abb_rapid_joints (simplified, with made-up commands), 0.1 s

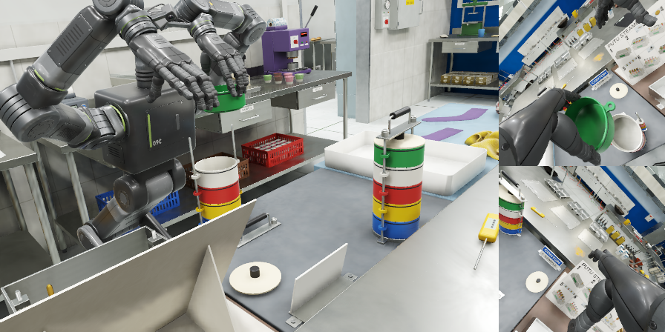R joints 129 50 -78 79 -95 96 -152, 550 -324 397, 0 0 -100, 100 0 0, 96, tips 15 -36 106, 21 130 107, 4 130 108, -13 130 105, -31 124 85. L joints 145 8 -90 87 101 -85 70, 433 -81 381, 0 1 -100, -98 20 0, 96, tips 15 15 122, 22 -109 123, 5 -107 125, -13 -103 121, -27 -100 104. Torso joints 193. Base. Camera 1108 -821 542, -59 73 -34, 79 61 -9
T_ROB_R: MoveAbsJ [129.3,50.2,-77.9,79.3,-95.4,96.2,-151.7], v10, fine, tool0;
T_ROB_R: g_MoveTo 96.0;
T_ROB_R: Set_thumb [15.1,-36.0,106.2];
T_ROB_R: Set_index [21.0,129.7,107.2];
T_ROB_R: Set_middle [3.8,130.1,108.1];
T_ROB_R: Set_ring [-12.7,130.4,104.7];
T_ROB_R: Set_little [-30.6,124.0,84.8];
T_ROB_L: MoveAbsJ [145.3,8.0,-90.4,87.2,101.1,-85.0,70.0], v10, fine, tool0;
T_ROB_L: g_MoveTo 96.0;
T_ROB_L: Set_thumb [14.5,14.8,121.9];
T_ROB_L: Set_index [22.2,-109.2,122.9];
T_ROB_L: Set_middle [4.6,-106.8,125.3];
T_ROB_L: Set_ring [-12.6,-103.1,121.3];
T_ROB_L: Set_little [-27.5,-99.7,104.5];
Set_torso [192.5];
Set_base [0.0,0.0,0.0];

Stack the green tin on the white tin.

T_ROB_R: MoveAbsJ [129.2,50.1,-78.0,79.3,-95.4,96.2,-151.6], v10, fine, tool0;
T_ROB_R: Set_index [21.0,129.7,107.1];
T_ROB_R: Set_middle [3.8,130.2,108.6];
T_ROB_R: Set_ring [-12.6,130.5,104.6];
T_ROB_R: Set_little [-31.0,125.5,83.5];
T_ROB_L: MoveAbsJ [145.9,4.1,-91.1,88.4,101.3,-83.2,75.8], v300, fine, tool0;
T_ROB_L: g_MoveTo 92.7;
T_ROB_L: Set_thumb [11.6,-4.0,124.9];
T_ROB_L: Set_index [21.1,-94.8,127.5];
T_ROB_L: Set_middle [5.2,-97.6,126.4];
T_ROB_L: Set_ring [-11.8,-97.2,122.3];
T_ROB_L: Set_little [-27.4,-99.7,104.5];
Set_base [0.0,0.1,0.0];
